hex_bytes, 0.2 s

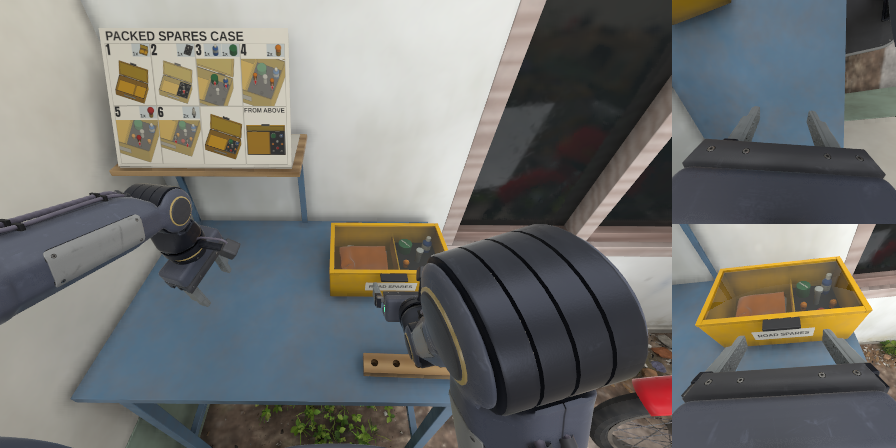R 155 562 405, 0 53 85, 100 0 -1, 110. L -247 475 353, 4 99 14, -30 15 -94, 68. Base. Head 0 41. Camera 696, 0 66 75, 100 0 0

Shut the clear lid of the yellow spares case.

87E84D77A8027698000038068017FB800800800613800800800800800
